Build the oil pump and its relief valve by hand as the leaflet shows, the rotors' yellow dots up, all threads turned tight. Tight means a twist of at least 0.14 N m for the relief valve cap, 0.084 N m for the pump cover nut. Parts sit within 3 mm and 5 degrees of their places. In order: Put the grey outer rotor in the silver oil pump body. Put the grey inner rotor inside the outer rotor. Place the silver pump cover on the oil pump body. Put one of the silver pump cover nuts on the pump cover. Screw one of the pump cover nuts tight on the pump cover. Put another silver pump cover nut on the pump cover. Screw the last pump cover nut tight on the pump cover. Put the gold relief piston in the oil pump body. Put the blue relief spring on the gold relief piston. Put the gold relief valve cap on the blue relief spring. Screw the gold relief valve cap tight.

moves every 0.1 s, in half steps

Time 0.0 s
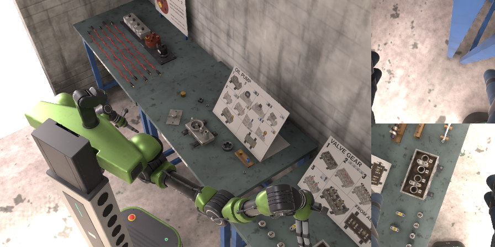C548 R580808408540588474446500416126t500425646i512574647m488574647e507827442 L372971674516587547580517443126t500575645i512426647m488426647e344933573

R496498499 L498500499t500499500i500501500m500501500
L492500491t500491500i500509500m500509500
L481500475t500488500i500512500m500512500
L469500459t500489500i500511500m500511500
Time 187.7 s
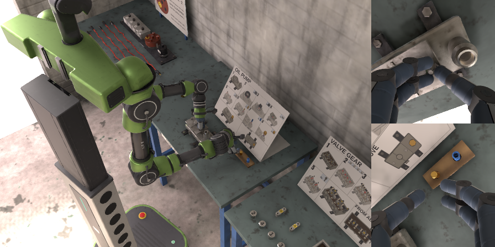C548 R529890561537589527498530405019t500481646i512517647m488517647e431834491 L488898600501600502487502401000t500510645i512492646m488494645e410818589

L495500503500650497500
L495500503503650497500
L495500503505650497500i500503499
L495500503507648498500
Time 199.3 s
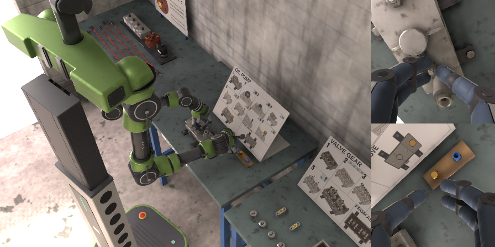C548 R529890561537589527498530405019t500481646i512517647m488517647e431834491 L489898601500600500600500506005t500512646i512490647m488491647e388830578

L499500507500508500500t500499500i500501500m500501500
L500500506500518500500t500494498i500505498m500504498
L500500506500550500500t500489495i500509496m500508496
L500500503500584500500t500487494i500510495m500511495
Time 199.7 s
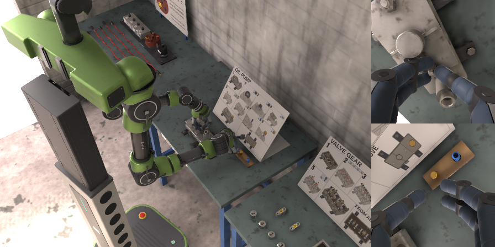C548 R529890561537589527498530405019t500481646i512517647m488517647e432834491 L489898601499600499600501492001t500510645i512493646m488491647e389829579

L502500501501614498500i500509496
L502500501501632498500
L500502500500642497500t500493497i500501500m500508497
L500500500497646497500t500494498i500499501m500507497
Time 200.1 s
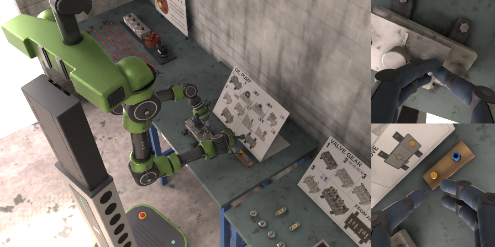C548 R529890561537589527498530405019t500481646i512517647m488517647e432834491 L489898600498600501572502431000t500509644i512500643m488491647e396827583

L500500500497648497500
L500500500497644497500
L500500500497612497500t500492497i500499501m500508497
L502500501496570499500
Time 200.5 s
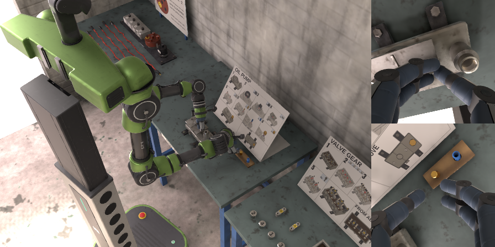C548 R529890561537589527498530405019t500481646i512517647m488517647e432834491 L488898600500600501511501401000t500509644i512499643m488495645e408820588

Lt500496498i500497502m500501499
hold
hold
hold
L502494501501500498500t500497500i500497503
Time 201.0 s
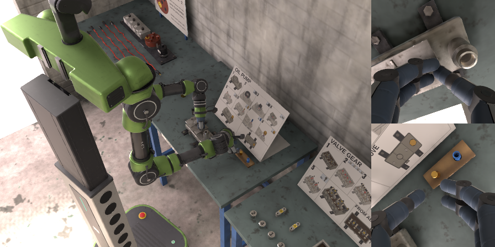C548 R529890561537589527498530405019t500481646i512517647m488517647e432834491 L488898600499600499502499400000t500509644i512499643m488495645e411817589

L499484502501492498500t500499500i500495503m500499500
L499482502501454498500t500503501i500491504m500495501
L500482503501412498500t500507501i500487503m500491501
L500484503503376497500i500487502m500491501
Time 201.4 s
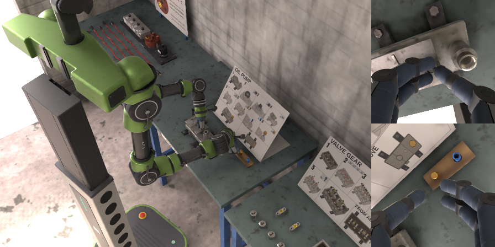C548 R529891561537589527498530405019t500481646i512517647m488517647e431834491 L488897600499600500514500401000t500510644i512494645m488493646e406821588

L500488500501358498500i500493501m500491501
L497494497500352497500m500496500
L498496499500352497500m500499500
L500498500500354497500
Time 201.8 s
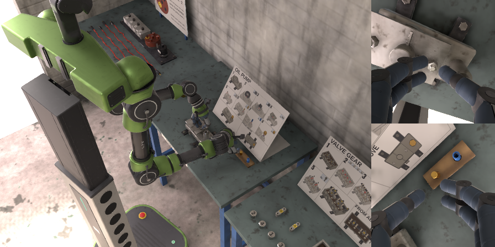C548 R529890561537589527498530405019t500481646i512517647m488517647e431834491 L488895600498600501583502445014t500516645i512485647m488484646e394828582

L503498500501360496500
L503506500500394494500
L503514497500436494500
L500518497
